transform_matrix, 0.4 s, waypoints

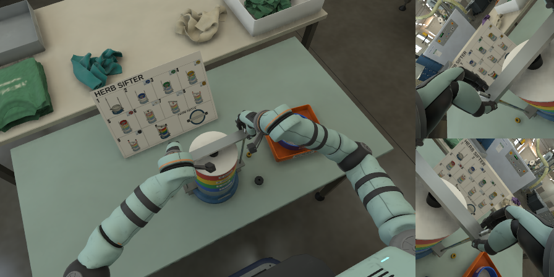R 538 -110 293, 0 0 -100, 99 11 0, 24, tips 14 22 104, 18 58 105, 3 58 104. L 537 108 293, 0 0 -100, -100 10 0, 24, tips 13 -21 104, 17 -58 105, 4 -57 104. Base. Camera 194 154 1062, 43 -18 -89, -43 -90 -3
right matrix: -0.108 0.994 -0.002 0.538 0.994 0.108 0.004 -0.110 0.004 -0.001 -1.000 0.293; gripper: 0.024; thumb: 0.014 0.022 0.104; index: 0.018 0.058 0.105; middle: 0.003 0.058 0.104
left matrix: -0.098 -0.995 -0.002 0.537 -0.995 0.098 -0.002 0.108 0.002 0.002 -1.000 0.293; gripper: 0.024; thumb: 0.013 -0.021 0.104; index: 0.017 -0.058 0.105; middle: 0.004 -0.057 0.104
base: 0.000 0.000 0.000

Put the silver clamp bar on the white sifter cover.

right matrix: -0.111 0.994 -0.001 0.537 0.994 0.111 0.004 -0.110 0.004 -0.001 -1.000 0.284; gripper: 0.009; thumb: 0.015 0.054 0.090; index: 0.017 0.036 0.097; middle: 0.004 0.048 0.100
left matrix: -0.100 -0.995 -0.001 0.536 -0.995 0.100 -0.003 0.108 0.003 0.001 -1.000 0.284; gripper: 0.008; thumb: 0.013 -0.055 0.089; index: 0.017 -0.035 0.096; middle: 0.004 -0.047 0.100
